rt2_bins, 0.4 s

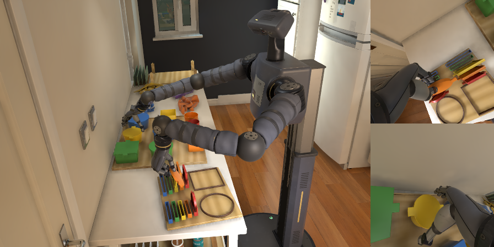R 727 -295 102, 5 1 -100, 79 -61 3, 96, tips 15 -21 118, 21 114 119, 4 115 121, -13 115 117, -28 111 97. L 544 268 183, -55 -14 -83, -83 -6 56, 0, tips 15 -40 124, 23 -51 125, 6 -51 125, -10 -43 56, -22 -42 51. Base. Camera 563 1279 894, -7 -89 -45, -99 11 -5

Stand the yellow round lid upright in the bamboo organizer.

0 135 118 125 127 137 125 0 128 128 128 128 128 128 128 128 128 128 128 128 128 128 128 123 159 94 128 128 126 255 128 128 128 128 128 128 128 128 128 128 128 128 128 128 128 128 128 128
